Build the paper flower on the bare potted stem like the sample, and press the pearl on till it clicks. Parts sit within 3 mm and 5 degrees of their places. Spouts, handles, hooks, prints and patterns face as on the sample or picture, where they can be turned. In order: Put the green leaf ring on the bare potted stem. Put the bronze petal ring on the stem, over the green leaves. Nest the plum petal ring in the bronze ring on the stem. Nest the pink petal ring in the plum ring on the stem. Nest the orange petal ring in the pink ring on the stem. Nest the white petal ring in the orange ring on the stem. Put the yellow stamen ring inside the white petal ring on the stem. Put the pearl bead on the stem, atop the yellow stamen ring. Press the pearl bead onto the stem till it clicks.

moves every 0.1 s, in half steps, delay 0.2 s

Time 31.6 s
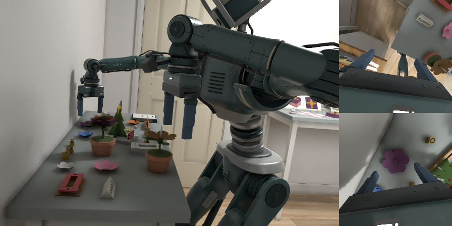C511 R417579580500600500559500581099e481514616 L511543413500600500463500593109e575505377

R500508500
hold
hold
hold
R500512502
R500524504500502500500
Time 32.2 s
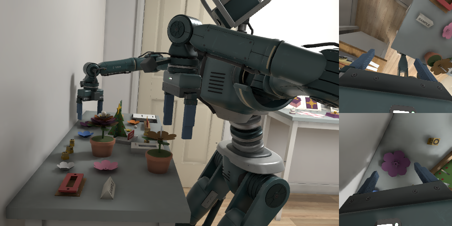C511 R417581580500600500559500581099e481514616 L511543413500600500463500593109e575505377

R500534504
R500534500
R502528500
R500516500
R500508500
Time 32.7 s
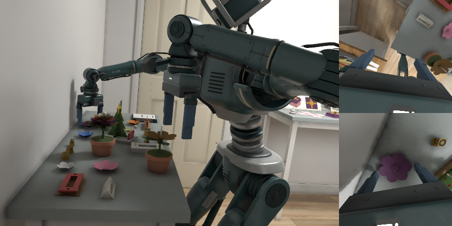C511 R417589581500600500560500580099e481517616 L511543413500600500463500593109e575505377

hold
hold
hold
R500498500500500500497
R500498500500500500496
hold
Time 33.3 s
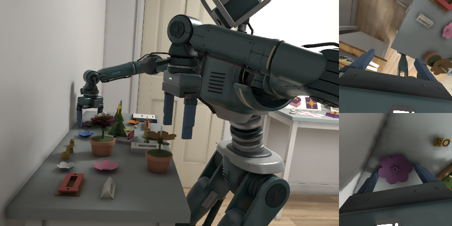C511 R417589581500600500560500580096e481517615 L511543413500600500463500593109e575505377

R500500500500500500497
hold
R500500500500500500497
hold
hold
hold
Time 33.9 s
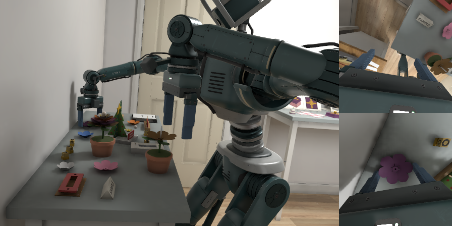C511 R417589581500600500560500580089e481517615 L511543413500600500463500593109e575505377

R500486500
R500468498
R502444494500496500500
R508424490500492500500
R516410478500490500500e510468510 Le500502500
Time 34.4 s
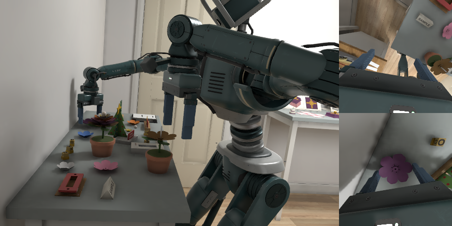C511 R417583580500600500559500581089e481515616 L511543413500600500463500593109e575505377

R527406464500486500500 Le504494500
R539410451500484500500
R547420441500482500500
R555436431500482498500
R559446423500480498500
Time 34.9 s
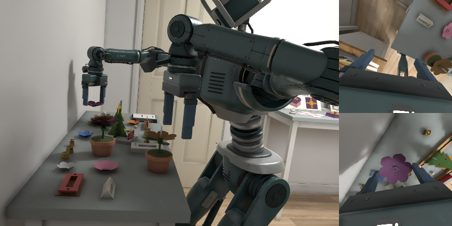C511 R425559570499600500548500588089e483508618 L511543413500600500463500593109e575504377

R563456419500478500500
R565464417500478500500
R565470417498478498500e478478472
R567470415498478498500
R567470415500478498500
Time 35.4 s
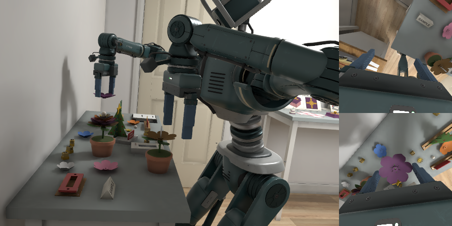C511 R442548548500600500529500596089e479504613 L511543413500600500463500593109e575504377

R567470415500476500500
R567470415498476500500
R567470415498476498500
R567470413500476498500e469466427
R565470415500476500500e473464422
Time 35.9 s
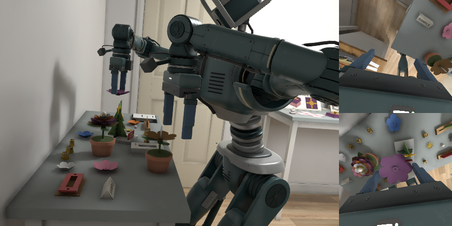C511 R460540526500600500508500600089e471498599 L511543413500600500463500593109e575504377

R565470415500476500500e477466418
R567470415498476498500e482470412
R565472415498478498500e488470410
R567472415498480500500e496466404
R567478415500480500500
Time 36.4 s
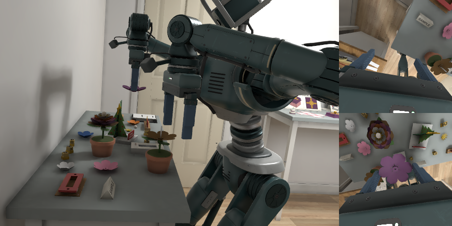C511 R478532503500600500486500599089e465488576 L511543413500600500463500593109e575504377

R567486413500480500500
R567504413498480500500
R563526419498482500500
R553554435498484500500
R539576453500486500500e505526442
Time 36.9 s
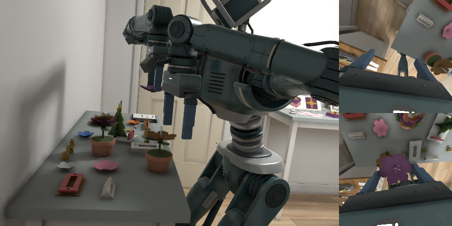C511 R496531480500600500468500595089e467484549 L511543413500600500463500593109e575504377

R524580472500488498500
R510566486498492498500
R502544496498496500500
R500528500
R500514500
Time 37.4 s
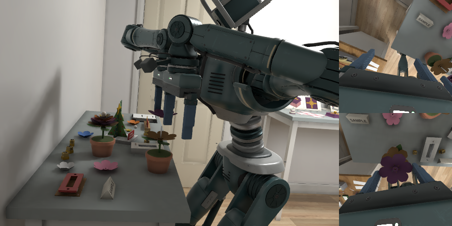C511 R502548473500600500460500592089e467491539 L511543413500600500463500593109e575504377

R500506500
R500504500
hold
hold
hold
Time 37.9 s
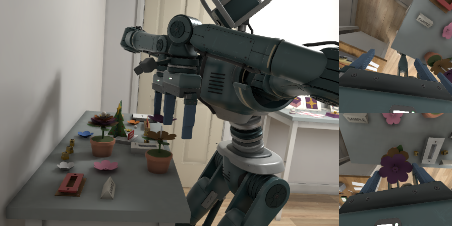C511 R502550473500600500460500592089e467493539 L511543413500600500463500593109e575504377

hold
R500508502
R500514502
R500516502
R500512500
R500508500
R502504500
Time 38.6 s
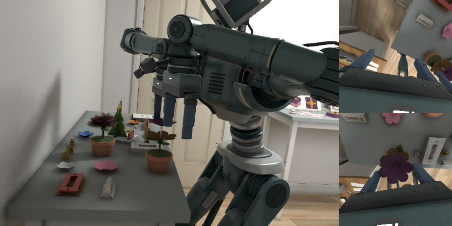C511 R502553473500600500460500592089e466494539 L511543413500600500463500593109e575504377

R502502500
R500502500
hold
hold
hold
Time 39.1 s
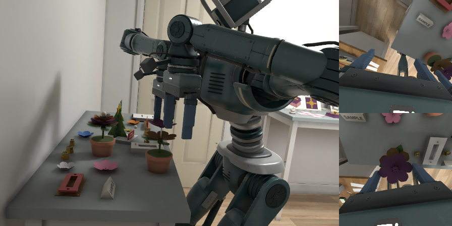C511 R502554473500600500460500592089e466494539 L511543413500600500463500593109e575504377

R500502500
R500508500
R500514500
R500516500
R500518500
R500518500
R500518500
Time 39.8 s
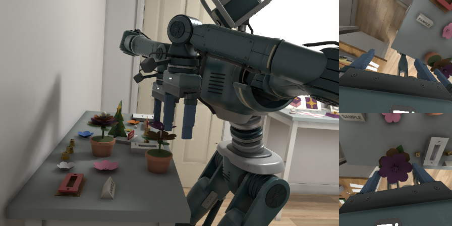C511 R502557473500600500460500592089e466496539 L511543413500600500463500593109e575504377

R500518500
R500516500
R500514500
hold
hold
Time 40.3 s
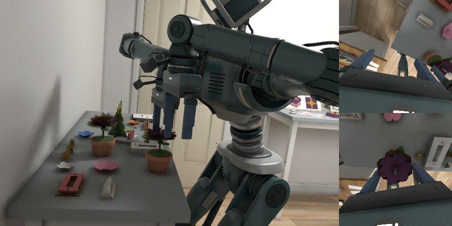C511 R502562473500600500460500592089e465499538 L511543413500600500463500593109e575504377

hold
R500500500500500500509
hold
hold
hold
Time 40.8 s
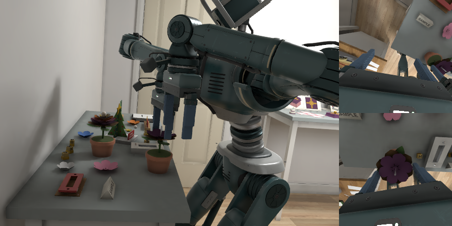C511 R502562473500600500460500592098e465499538 L511543413500600500463500593109e575504377

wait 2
R500486500 L488508512500500500477
R498470506 L476516524500502500500
R486458526500502500500 L459528539
R473456548 L447536553500504500500
R461458569500504498500 L435544567500506500500
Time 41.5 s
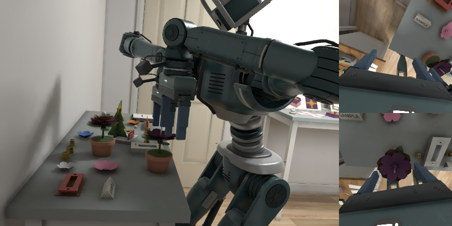C511 R501557475500600500461500592098e465496541 L506546418500600500464500593090e569504377

R455464583500506500500e488480598 L431548571500506500500e402494522
R453468587500508500500 L429550573500506502500e399494530
R453472587502508500500 L429550571500506502500
R452476589502508500500 L429550571502506502500
R452478589502508500500 L429550571502508500500
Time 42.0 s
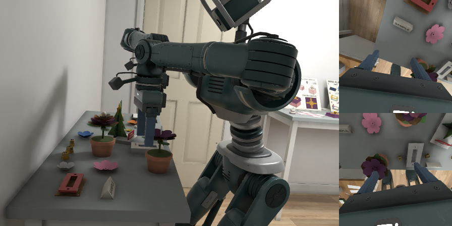C511 R489547496500600499466501594098e463492567 L488559436500600499469501595086e542503384

R452478589502508500500 L429550571500508500500
R452480587500506500500e530504601 L431550569500506502500
R455486581500506500500 L433550567500504502500
R461492571 L437548561500504502500
R473502550502502500500 L453538545
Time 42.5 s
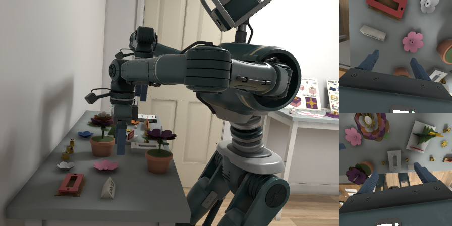C511 R477542520500600499472501596098e469495595 L470573455501600500475500597086e519509399

R485508530 L467530529
R494508514 L482520514
L492514506
hold
L500504500
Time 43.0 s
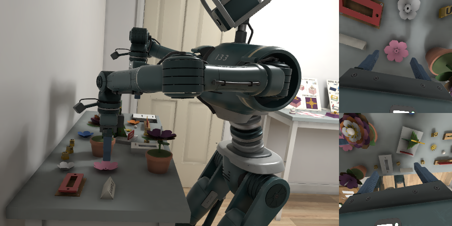C511 R473543528500600500473500596098e472497602 L462580462500600500476500597086e512513408

hold
hold
hold
L500512502
L502524504
L502532504
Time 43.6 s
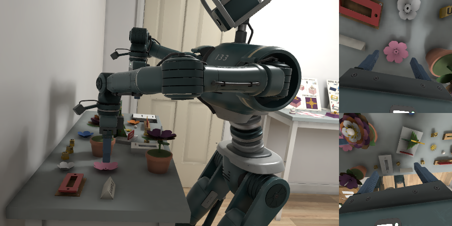C511 R473543527500600500473500596098e472497602 L462581462500600500476500597086e512514408

L500532502
L500526500
L500516500
L500508500
hold
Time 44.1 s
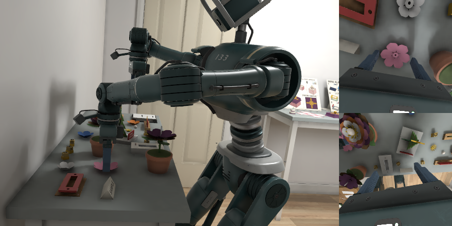C511 R473543527500600500473500596098e472497602 L462588463500600500476500597086e511518409

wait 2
L500500500500500500497
L500500500500500500496
hold
L500500500500500500497
hold
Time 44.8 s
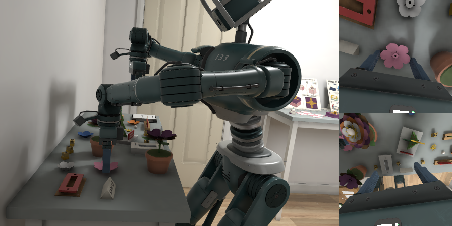C511 R473543527500600500473500596098e472497602 L462589463500600500476500597082e511518409

L500500500500500500497
hold
hold
hold
L500486500
L500470500
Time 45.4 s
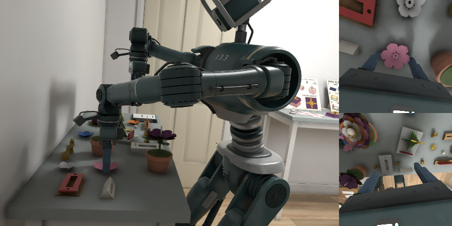C511 R473543527500600500473500596098e472497602 L462589463500600500476500597077e511518409

L502446500500502500500
Re500500500 L508426500500508500500e506456492
L518410504500514500500
L530402509500518500500
L546406513500522498500
